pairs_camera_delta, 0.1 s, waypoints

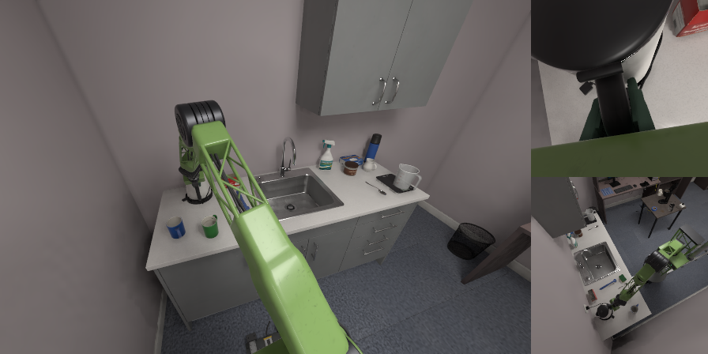R -432 55 1196, -17 44 88, 94 -20 28, 24. Base. Camera 846, 0 -83 -55

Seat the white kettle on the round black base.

position x=+0 y=-3 z=+0 rotation rx=+0.5 ry=-0.1 rz=+0.3 grip=-24 | base forward=+0 left=+0 turn_left=+0.0
